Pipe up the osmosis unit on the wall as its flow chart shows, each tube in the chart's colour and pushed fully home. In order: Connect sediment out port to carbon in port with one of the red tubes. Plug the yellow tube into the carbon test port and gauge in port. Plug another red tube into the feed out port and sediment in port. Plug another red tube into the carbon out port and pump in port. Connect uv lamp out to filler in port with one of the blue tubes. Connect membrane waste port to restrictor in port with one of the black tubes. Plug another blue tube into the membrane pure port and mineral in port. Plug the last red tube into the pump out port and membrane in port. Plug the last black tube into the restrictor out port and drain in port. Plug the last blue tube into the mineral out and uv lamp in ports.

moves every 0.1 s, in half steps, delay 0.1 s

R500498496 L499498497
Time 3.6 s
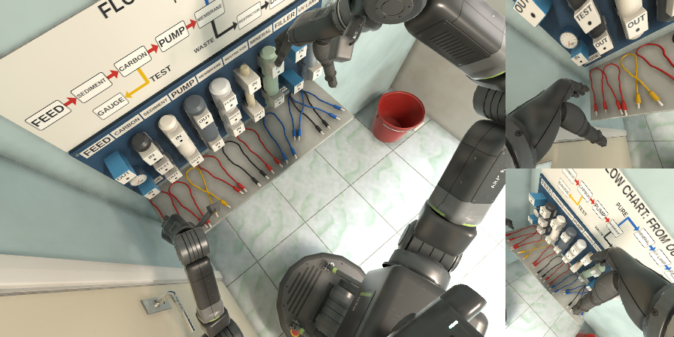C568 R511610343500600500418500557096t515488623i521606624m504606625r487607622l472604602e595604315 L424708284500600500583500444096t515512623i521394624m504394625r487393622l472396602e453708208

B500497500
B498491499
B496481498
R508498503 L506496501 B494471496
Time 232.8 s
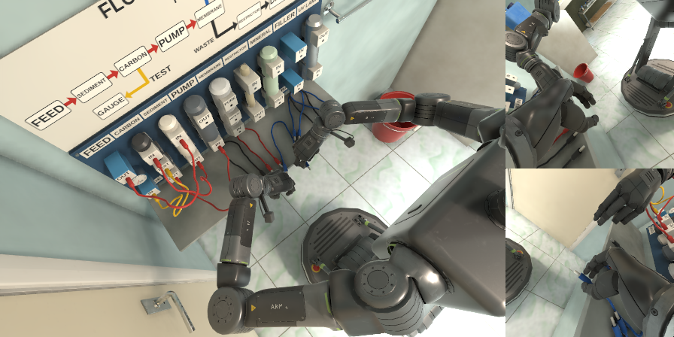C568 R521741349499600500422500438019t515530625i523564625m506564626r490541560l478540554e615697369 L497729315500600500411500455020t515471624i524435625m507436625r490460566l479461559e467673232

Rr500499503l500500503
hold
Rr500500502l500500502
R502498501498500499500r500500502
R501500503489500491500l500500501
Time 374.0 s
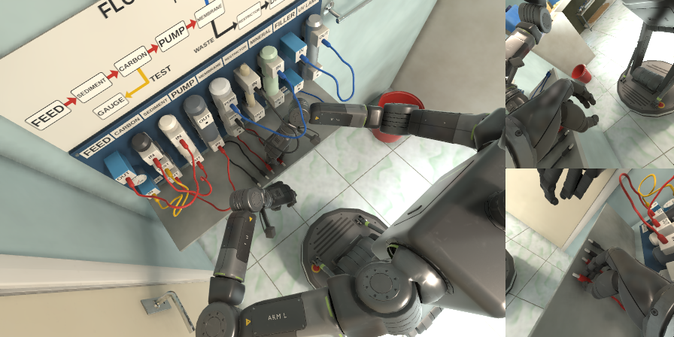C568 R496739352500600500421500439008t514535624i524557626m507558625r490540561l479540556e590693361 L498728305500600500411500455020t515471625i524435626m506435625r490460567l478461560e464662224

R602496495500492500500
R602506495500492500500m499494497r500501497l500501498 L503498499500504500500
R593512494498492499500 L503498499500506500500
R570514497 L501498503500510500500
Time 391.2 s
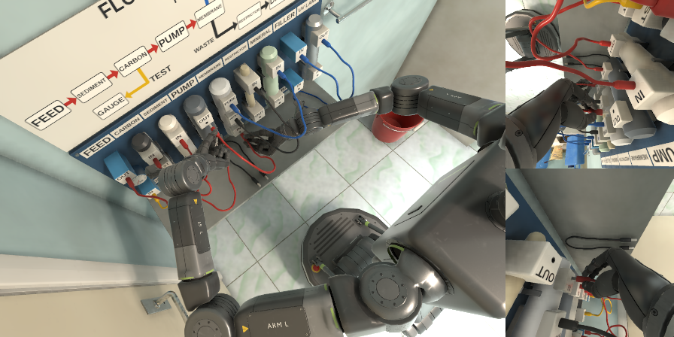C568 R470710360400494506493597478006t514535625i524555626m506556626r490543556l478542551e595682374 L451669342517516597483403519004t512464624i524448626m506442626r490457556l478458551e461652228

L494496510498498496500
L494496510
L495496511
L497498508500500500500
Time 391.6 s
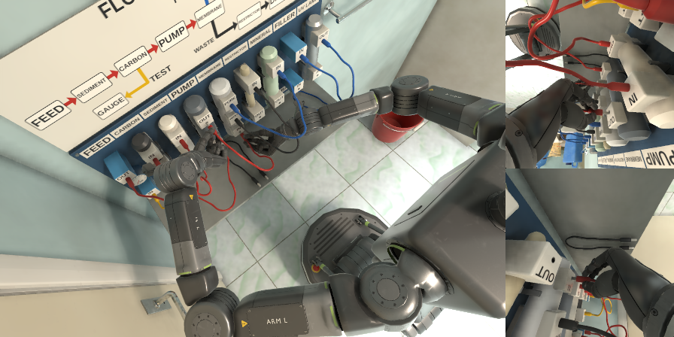C568 R470710360400494506493597478006t514535625i524555626m506556626r490543556l478542551e595682374 L450669344517517597480404520004t512464624i524448626m506442627r490457556l478458551e461652231

L499498506
hold
hold
hold
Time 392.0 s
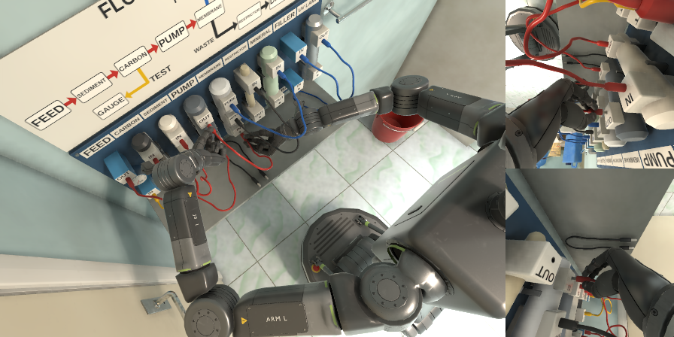C568 R470710360400494506493597478006t514535625i524555626m506556626r490543556l478542551e595682374 L449669345517517597480404520004t513464624i524449626m506442627r490457556l478458551e461653232

hold
R499496506t504527489i497486494m499487494 L500496504t505474489i496513494m499515492
R496496510t504528488i497485494m499487493 L497494508t505473489
R493496515 L494494513
R491494518 L492494516
R490494520 L491496518
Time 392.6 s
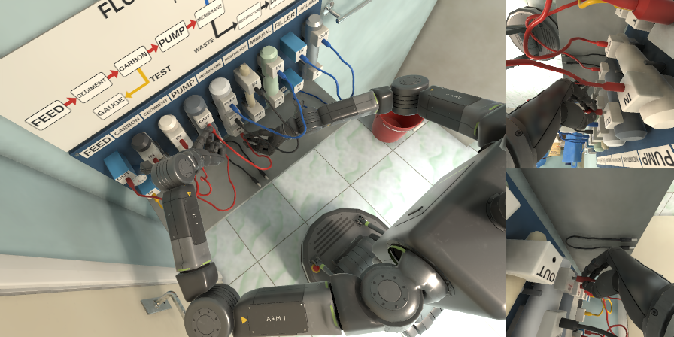C568 R469710361400494506493597478004t513536624i525554626m504556626r490543556l478542551e594681374 L449668345517517597480404520003t512464624i522448626m505442627r490457556l478458551e460653233

R489496521 L490496520
hold
hold
hold
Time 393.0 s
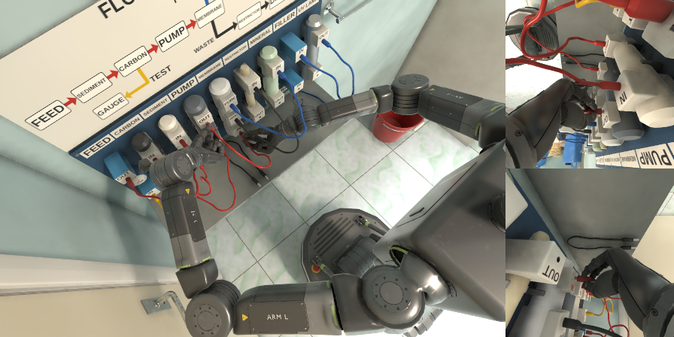C568 R469709362400494506493597478004t513536624i525555626m504557626r490543556l478542551e594681374 L448668346517517597480404521003t512463624i522447626m504442627r490457556l478458551e460653235

hold
hold
hold
R494498510t507540478i494479489m501479488 L498498511t508461478i496522489m500523487r500500501l500500501
R499498506t509547471i493475487m501476485r500500501l500499501 L499496509t510454471i495526486m500527484
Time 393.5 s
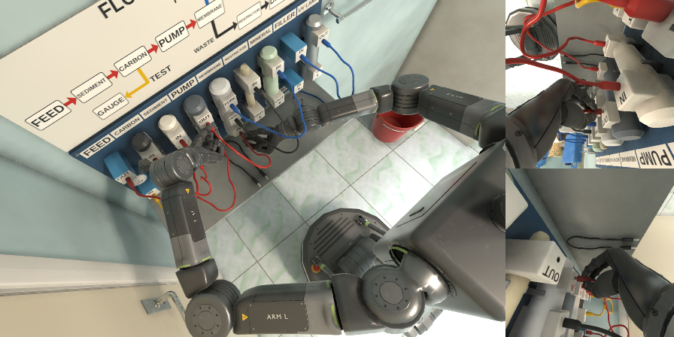C568 R469709362400494506493597478004t513536624i525555626m504557626r490543556l478542551e594681374 L448668346517517597480404521003t512463624i522447626m505442627r490457556l478458551e460653235

R501498503t507536481i495483491m501482489r500499502 L500496504t508465481i497517491m500520488r500501502
R503498499499502502500t504512495i498498497m501496496r500499503l501498505 L502496504500498500500t504489495i500500498m500506495r500501504l501503503
R502498497491506504500t502494500i500509499m502507499r500499505l501499505 L509494501498486499500t503507500i501489499m501495498r500502508l501502506
R503500492480512509500t502491501i501509500m502508500r500499504l501499504 L517494499495470497500t503510501i502488500m501495499l500501504
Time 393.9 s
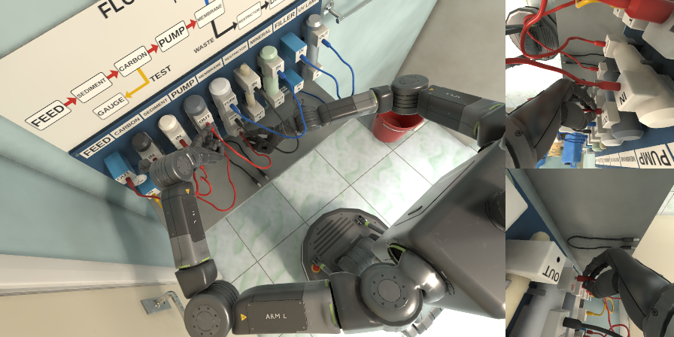C568 R469709362400494507492597477006t514537624i523557625m505558625r490542559l478540554e594681374 L448668346516517597480404520004t513462623i523445625m505439626r490459559l478460553e460652234

R505500489463522514500t502490501i500509500m501507500 L527496495492448495500t503511501i501488500m501495499l500500502
R506498483448530519500t501494500i500504500r500500502l500500502e518568452 L534496491490436494500t501499501i500501501m500499500r500500503l500501503
R507494481433534524500t500499500i500501500m500501500l500500502e520578437 L534496491492438495500i500504500r500500502
R507492481426534527500i500499500m500499500r500500502e519582425 L528496494496452495500t499495500m500499500
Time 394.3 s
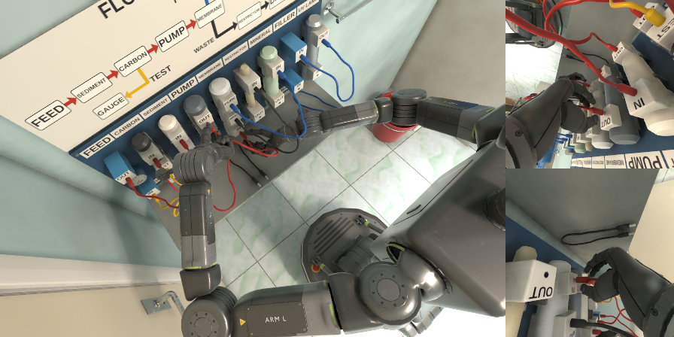C568 R469709360404489524479587455023t516527624i524566625m506566625r490541563l478540557e597690369 L451668345485522596470406517018t516469624i524436626m506435625r490460566l478461558e460650231

R508494484425530529500r500500502l500500501e517574421 L517496499498472496500t499495500i500506500m500499500
R504494486432526526500t500503500i500498500m500498500r500499503l500499501e512560425 L509498501499488497500t499496500
R504494490447518521500t500505500i500496500m500496500 Lt500496500i500505500
R504496493464512515500t500505500m500496500 Lt500496500i500506500
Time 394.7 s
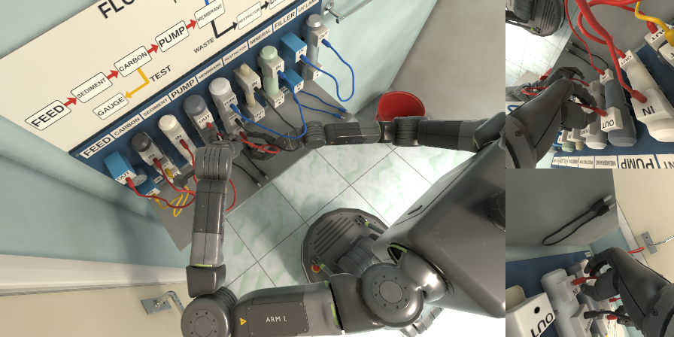C568 R470709358413491549454550427018t515531624i524564625m506563625r490540566l478539559e600705352 L453668345469524592466407513009t515463624i524443626m506434625r490460566l478461559e460649231

R504496498480506509500t500505500i500496500m500496500 L502498501t500496500i500506500
Rt500505500i500496500m500496500 L501498503t500496500i499503499
Rt500505500i500496500m500496500 L499498506t501492498i498507498m500505499r500500499
Rt500505500i500495500m500496500 L496498510t501492497r500500498l501499499
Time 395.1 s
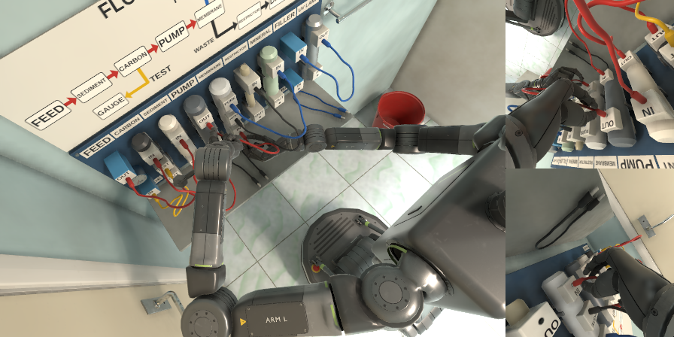C568 R471708358415492552450541424007t515536625i524559625m506558625r490540566l478539559e600707350 L452668345469524592466407513004t514460625i524445626m506435625r490460566l478461559e460649232

Ri500495500m500495500 L494498510
R499498502t500499499i500495500m500495500 L491498511t502493498i498508498m500502500r500500498l500499498
R496500507i500495500m500495500 L492500509l500500499
R495500511i500495500m500494500
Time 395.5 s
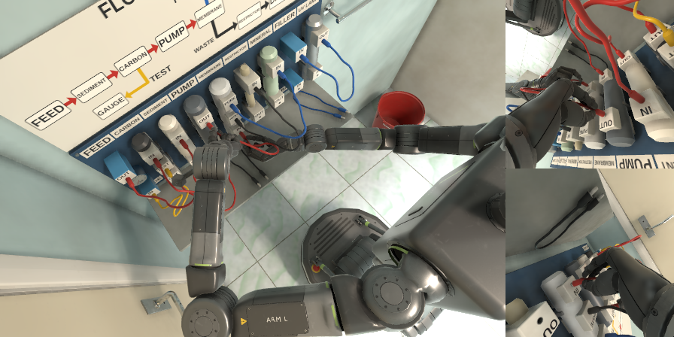C568 R470708357415491552450541424002t516536624i524553626m506554626r490540566l478539559e600707350 L451668345469524592466407513000t512458624i525447627m506438625r490460564l479460558e460649232

R496504514i500495499m500494499
R498504515t499499500i500499499m500494499 Lt503493498m500502499
R496504514500500500500t500507498i498495498m500496497r500500499
Rr500500498l501501499
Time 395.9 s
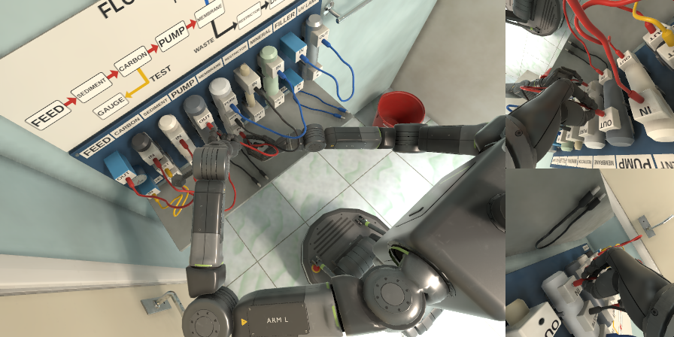C568 R470709358415491551450541424000t515536624i524551625m506550626r490540566l478539559e600706351 L451668345469524592466407513000t512457624i524448626m506439625r490460564l479461558e460649232

R497502512
Rl500500499
Rr500500499l500500499
L496500510
L499498506
L500498504t504496498i499505498
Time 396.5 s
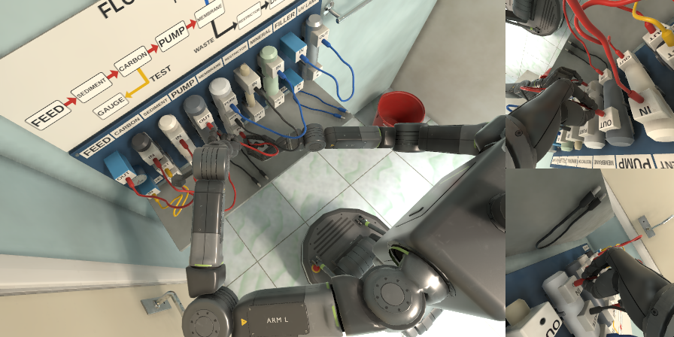C568 R470709358415491551450541424000t514537623i524551626m507551625r490540563l479539558e600706351 L451668345469524592466407513000t512457624i524448626m506438625r490460564l479461558e460649232

L502496504t503503500i500498499m500500501r500500501l500500501
L503498502t503511501i500490500m500498501r500500502
L508498503t502513501i501486500m500497500l500500502
L511500502t501511501i500488500
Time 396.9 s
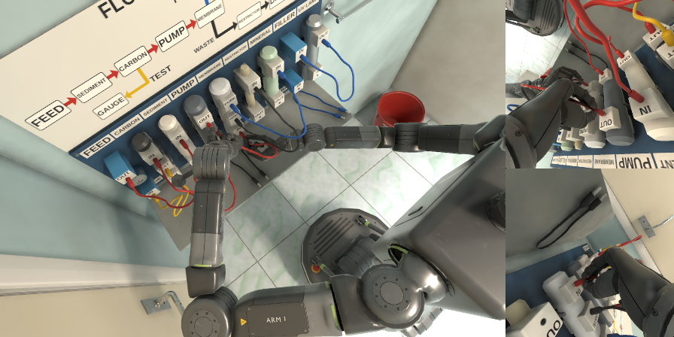C568 R470709358415491551450541424000t514537623i524551626m507551625r490540563l479539558e600706351 L452667345469524592466407513008t515463624i524443626m506437626r490460565l479461559e460649232

L513500501i499494499
Lt500502500i499499500
L504500500
hold
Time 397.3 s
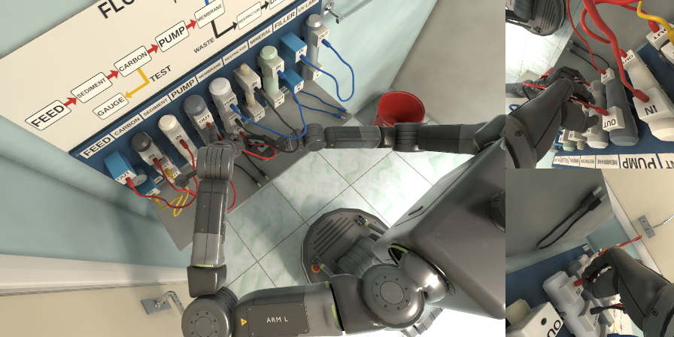C568 R470709359415491551450541424000t514537623i524551626m507551625r490540563l479539558e600706351 L454668344469524592466407513021t515471625i524435625m506435625r490460566l479461560e460649232

Lt500494500i500505500m500504501
Li500506500
Li500506500m500505500
Lt500495500i500506500m500506500
Lt500495500i500507500m500506500
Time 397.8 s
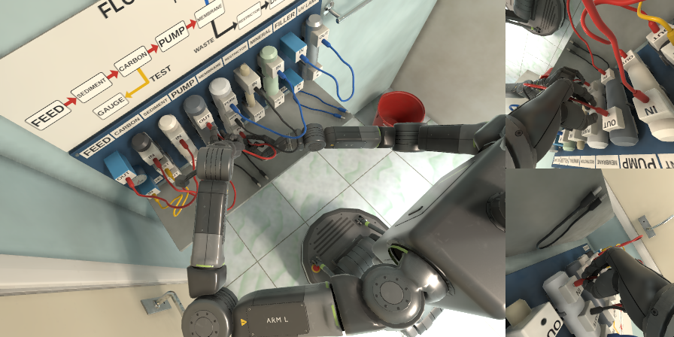C568 R470709359415491551450541424000t514537623i524551626m507551625r490540563l479539558e600706351 L454668344469524592466407513010t515465624i524440626m506440626r490460566l479461560e460649231

Lt500495500i499507499m500506500
Lt500495500i499508499m500506500
Lt500495500i499508499m500506500
Lt500493500i499503499m500506500
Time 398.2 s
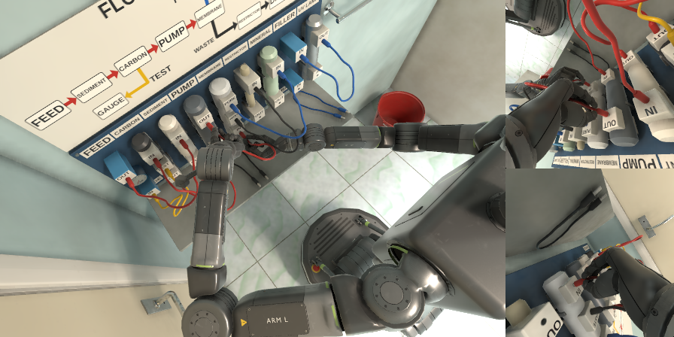C568 R470709359415491551450541424000t514537623i524551626m507551625r490540563l479539558e600706351 L454668344469524592466407513001t515461625i524444627m506446626r490460566l479461560e460649231

Lt500493499i499503498m500506499
Lt501486495i497512496m499507496
Lt505462481i493525489m497519488r500499498l500500498
Lt509444462i488533482m496527480r500500497l501500497
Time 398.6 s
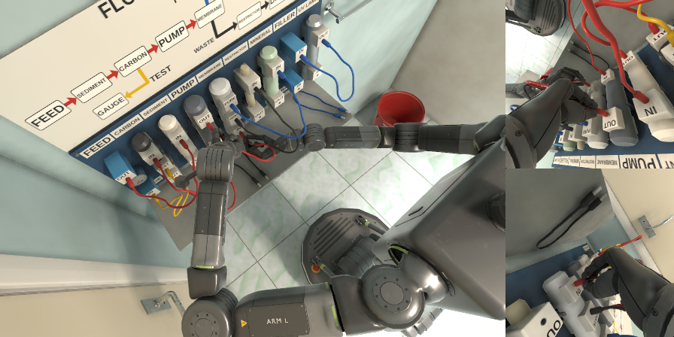C568 R470709358415491551450541424000t514537623i524551626m507551625r490540563l479539558e600706351 L454668344469524592466407513000t515459626i525447627m506452625r490460565l479461560e460649231

Lt511441456i487533480m496526480
Lr500500497l501499497
Lm496523482r500500497
Ll500500498
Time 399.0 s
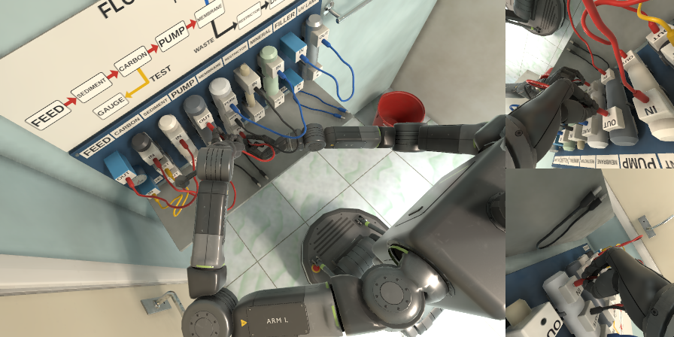C568 R470709359415491551450541424000t514537623i524551626m507551625r490540563l479539558e600706351 L454668344469524592466407513000t516456625i526449626m505459622r491460561l479460555e460649231

Lr499500497l500500498
Lm497520484l500500498
Lr500499498l500499498
Lr500499498l500499498
Li486531481
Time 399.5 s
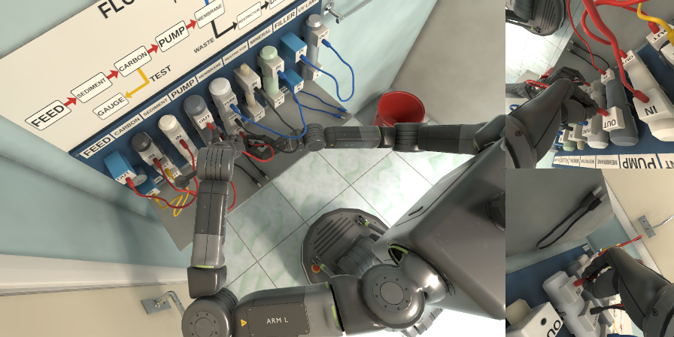C568 R470709359415491551450541424000t514537623i524551626m507551625r490540563l479539558e600706351 L454668344469524592466407513000t516456625i526449626m505461621r490459557l478459552e460649231

Lr499499499
Lr499499499l500499499
hold
Lt509444457i487530482m497517486r500499499
Lt505457472i491522488m499508493r500500501l501501501
Lt501487493i496504497m501489502r500501504l501501503
L497500501t499512499i499488500m501476505r500500506l501502507
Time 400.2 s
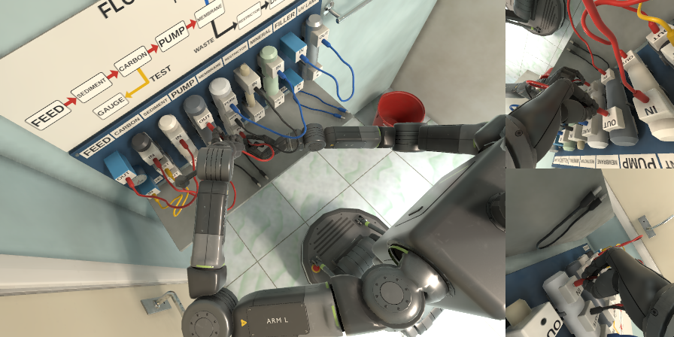C568 R470709359415491551450541424000t514537623i524551626m507551625r490540563l479539558e600706351 L454668344469524592466407513000t516456625i526448626m505461620r490458557l478459552e460649231

L497500501t499516499i498486499m501473505r500501505
L498502499t498521501i498487499m501474506r500501503
Lt499511501i498489499m501482503r500500503l500501502
Lt500502501m500491502r500500502
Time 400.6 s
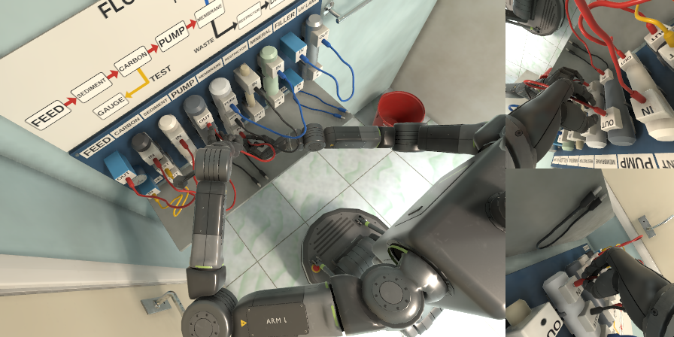C568 R470709359415491551450541424000t514537623i524551626m507551625r490540563l479539558e600706351 L453668344469524592466407513026t515473624i523433625m506430626r490459563l479461558e460649231

Li500501500m500503500r500500502
Lt500495500i501500501m500504499r500501502l500500501
L499500502t500493500i501502501m500507499
Li501503501m500506500
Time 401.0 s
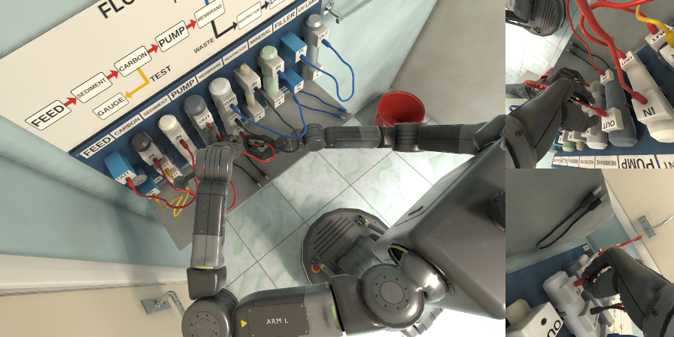C568 R470709359415491551450541424000t514537623i524551626m507551625r490540563l479539558e600706351 L453668344469524592466407513023t515470625i523432625m506432625r490460566l479461559e460649231

Lt500495500i500505500m500505500
Lt500495500i500506500m500505500
Lt500495500i500506500m500506500
Lt500495500i500506500
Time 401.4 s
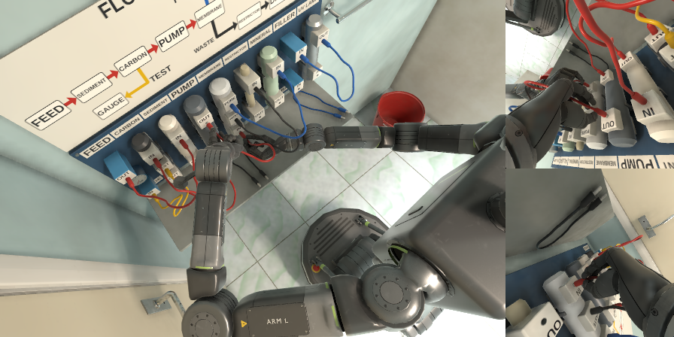C568 R470709359415491551450541424000t514537623i524551626m507551625r490540563l479539558e600706351 L453668344469524592466407513010t515463625i524437626m506438625r490460566l478461560e460649231

Lt500495500i500506500m500506500
Li500506500m500506500
Lt500494500i500507500m500506500
Li500508499m500506499
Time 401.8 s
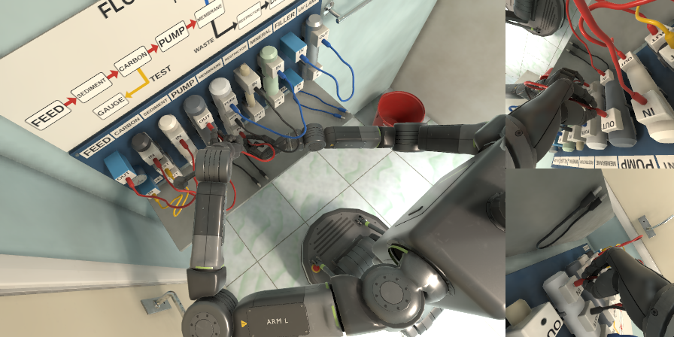C568 R470709359415491551450541424000t514537623i524551626m507551625r490540563l479539558e600706351 L453668344469524592466407513000t515459625i524443626m506445626r490460566l478461560e460649231

Lt500499499i499509498m500507499
Lt501488496i498507497m499507496r500500499
Lt501486496m499507496l501500499
Lr500500498l501500498
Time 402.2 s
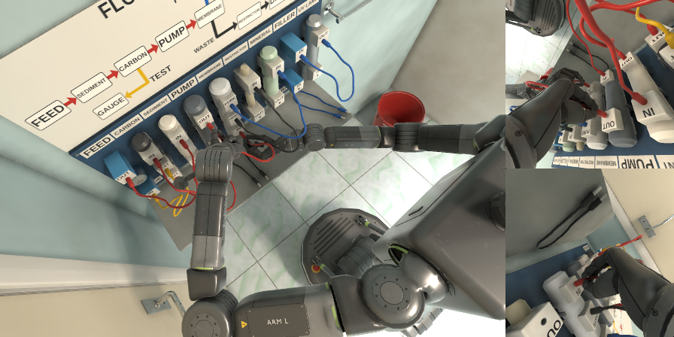C568 R470709359415491551450541424000t514537623i524551626m507551625r490540563l479539558e600706351 L453668343469524592466407513000t515459626i524450625m506447627r490460566l478461560e460649230

Li499503499
Lr500499498
Lt501487496i499504499m500508496l500499499
Lt501486495m499509496r500499498l500499498
Lt501485495i498505498
Lt501488496i499503499m499508496
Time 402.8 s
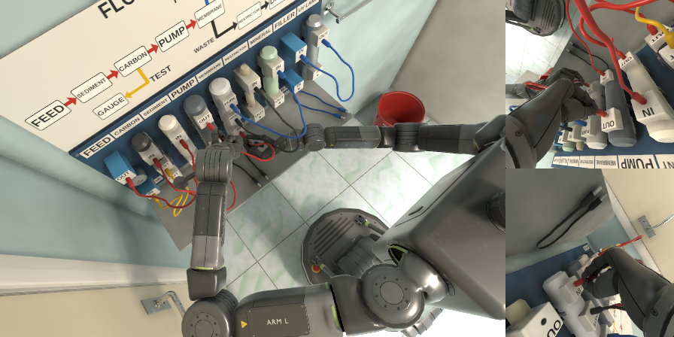C568 R470709359415491551450541424000t514537623i524551626m507551625r490540563l479539558e600706351 L453668343469524592466407513000t515455625i524451625m506446626r490459562l479460556e460649231

L502498504t501499499i500496500m500500498r500501501l500501501
Lt501511500i500488501m501492499r500501503l500501503
Lt500516499i501485501m501489499
Lt501515499i501486500m500490499
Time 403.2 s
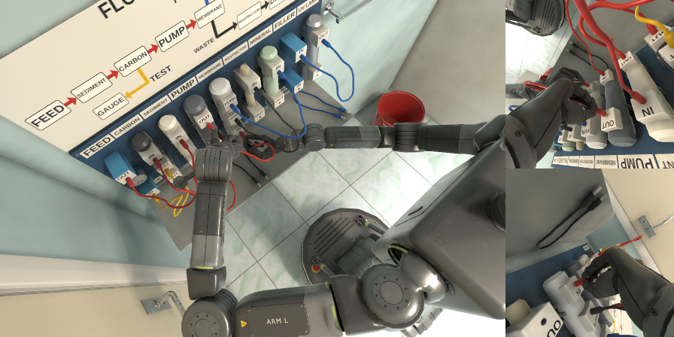C568 R470709359415491551450541424000t514537623i524551626m507551625r490540563l479539558e600706351 L452667344469524592466407512006t515463625i524444625m506440625r490460565l479461559e460649231

Li500488500m500492500r500500501l500500501
Lt500503500i499488500m500494500
Li499489501
Li499490502m501496501
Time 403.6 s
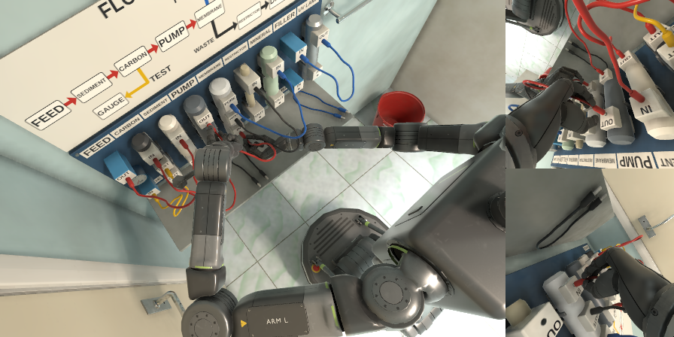C568 R470709359415491551450541424000t514537623i524551626m507551625r490540563l479539558e600706351 L452667344468523592466407512021t515471624i523437624m506434624r490460566l478461560e460649231

Li500490502
L508506503
Li500490503
Lt500495500i501497502m500502501
Li501499502m500503501
L508506503t500495500i501501501m500504500
Lt500495500i500501501m500504500
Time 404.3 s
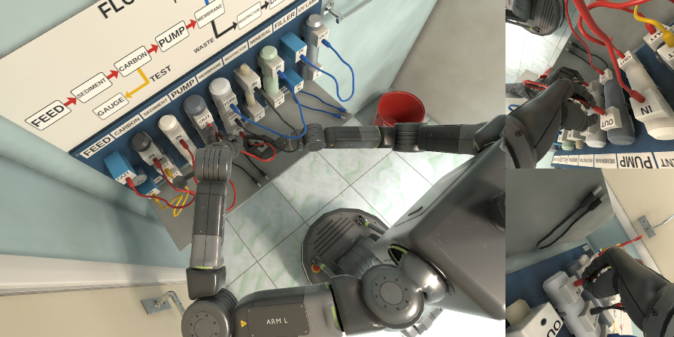C568 R470709359415491551450541424000t514537623i524551626m507551625r490540563l479539558e600706351 L452667344468524592466407512012t515467624i524441624m506438625r490460566l478461560e460649231

Lt500496500i500501501m500505500
Lt500495500i500501501m500505500
Lt500495500i500502501m501505500
Lt500495500i500502501m501506500
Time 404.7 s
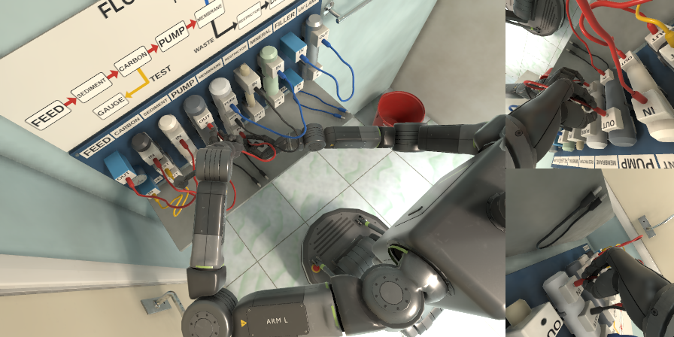C568 R470709359415491551450541424000t514537623i524551626m507551625r490540563l479539558e600706351 L453668344469524592466407513003t515461625i524445625m506442626r490460566l478461560e460649231

Lt500495500i500503501m500506500
Lt500495500i500501501m500502499
Lt500495500i500498500
Li500499500m500503499
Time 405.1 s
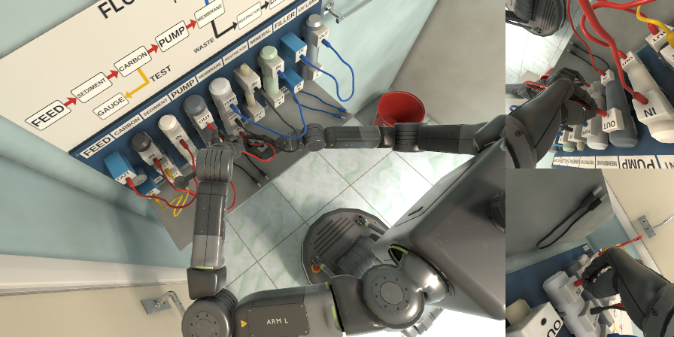C568 R470709359415491551450541424000t514537623i524551626m507551625r490540563l479539558e600706351 L453668344469524592466407513000t515457625i524447626m506443627r490460566l478461560e460649231

Lt502486494i498508497m499511495r500500499l500500499
Lt503474488i496515495m499518492r500500498l501500498
Lt502479491i497512496m499514494r500500497l501500497
Lt502484494i499508498m499509496
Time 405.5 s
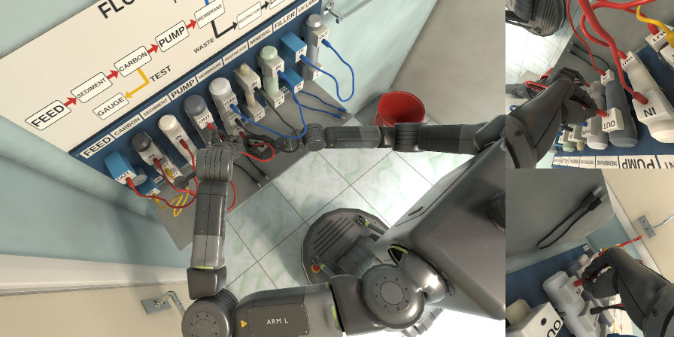C568 R470709359415491551450541424000t514537623i524551626m507551625r490540563l479539558e600706351 L453668344469524592466407513000t515457625i523450625m508447626r490460564l479461558e460649231

Lt502483494r499499498l500499498
hold
Lt501490497i499503499m499506498
Lt501489496m499507497
Lt501487495i498504498l500500501
Lt501486495i498505498m499508496
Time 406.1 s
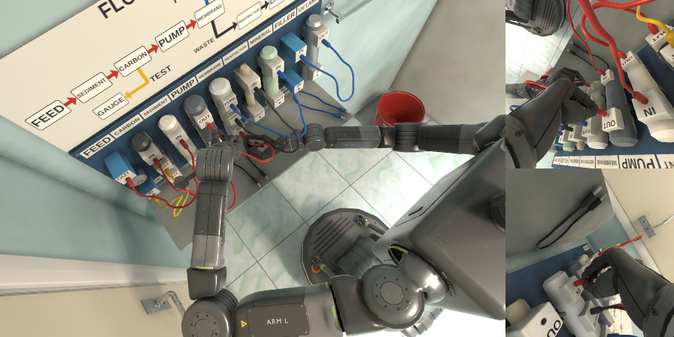C568 R470709359415491551450541424000t514537623i524551626m507551625r490540563l479539558e600706351 L453668344469524592466407513000t515457625i524451625m507447626r490459562l479460556e460649231

Lt501490497i499503499m499506498r500500501
L497500508t501491497
L496500510t501490497
L493500512t501491497
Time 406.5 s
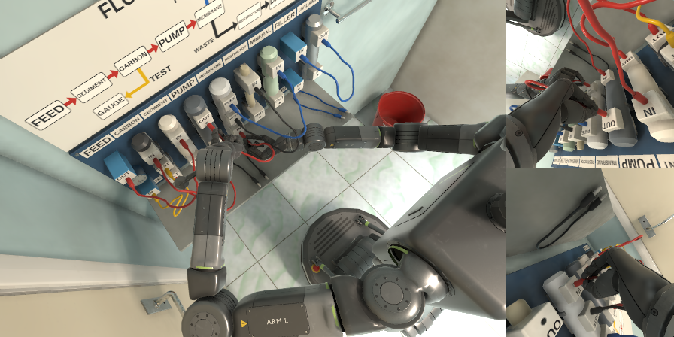C568 R470709359415491551450541424000t514537623i524551626m507551625r490540563l479539558e600706351 L453668344469524592466407513000t515457625i524451625m506447626r490459563l478460557e460649231

L490500515
L487500518
L487500518
L485500517
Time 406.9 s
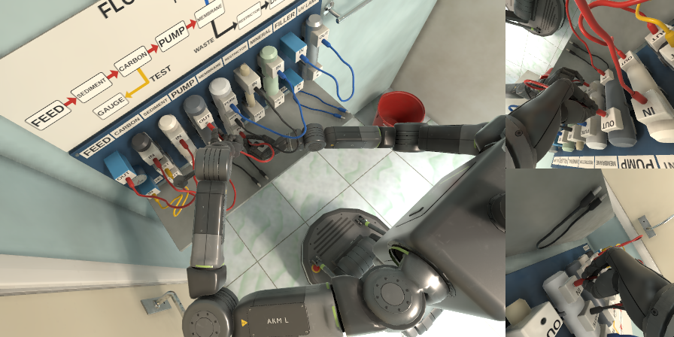C568 R470709359415491551450541424000t514537623i524551626m507551625r490540563l479539558e600706351 L453668344469524592466407513000t514456625i524450626m506447626r490459563l478460557e460650232

hold
hold
hold
hold
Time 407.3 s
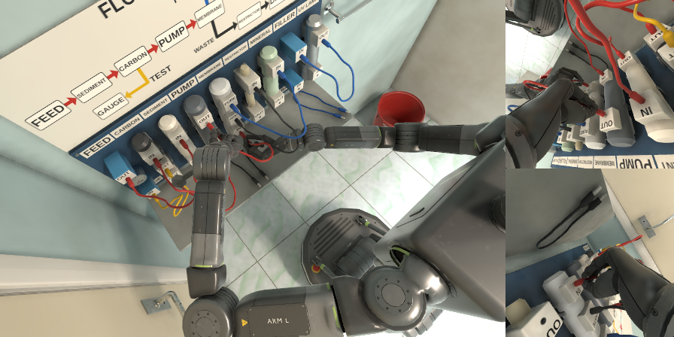C568 R470709359415491551450541424000t514537623i524551626m507551625r490540563l479539558e600706351 L452668344469525592466407513000t514455624i524450626m506447626r490459563l478460557e460650232

R496502510 L490498515
R496502514 L488494516
R493504519 L483492520
R489504526 L478492524
R484504533 L476494530
R479502541 L474498533
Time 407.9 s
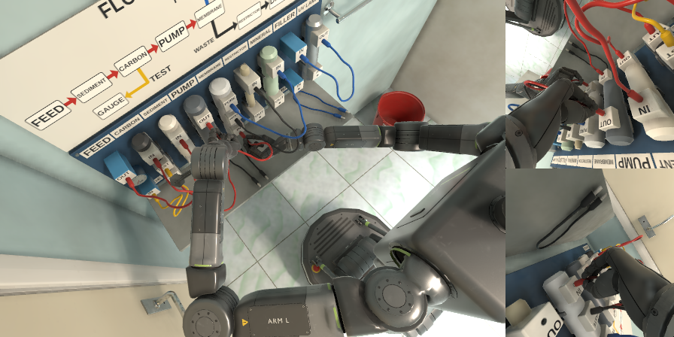C568 R470709359414491551450541424000t514538623i524551626m507551625r490540563l479539558e599705352 L451667344469525592465407514000t514454624i525449626m506447626r490459563l478460557e460649233

R478502543 L476500535m500505497
R477502545 L477500533
R477502545 L479502534
hold
